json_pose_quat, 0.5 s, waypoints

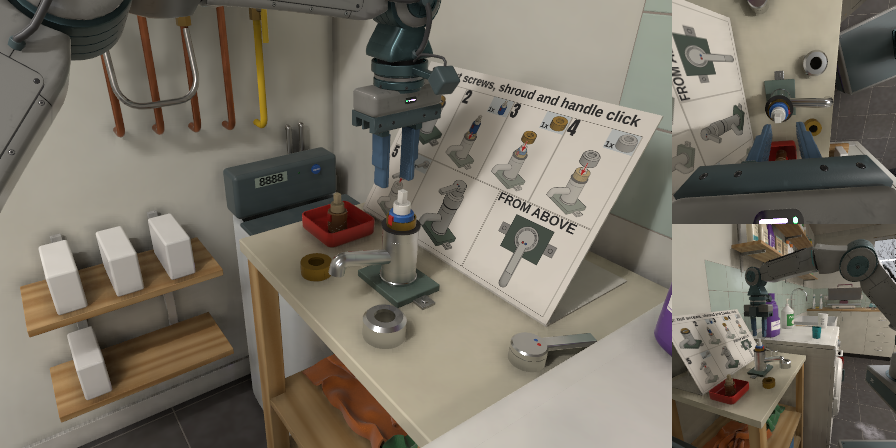R 663 -70 959, 1 0 -100, -95 32 -1, 34. Base. Camera 97 -405 1235, 70 54 -47, 61 -79 -1
{"arm": {"position": [0.663, -0.070, 0.959], "rotation": [0.003, -0.582, 0.813, -0.001], "gripper": 0.034}, "base": [0.000, 0.000, 0.000]}

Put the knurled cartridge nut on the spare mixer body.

{"arm": {"position": [0.628, 0.012, 0.908], "rotation": [0.004, -0.661, 0.750, -0.001], "gripper": 0.072}}
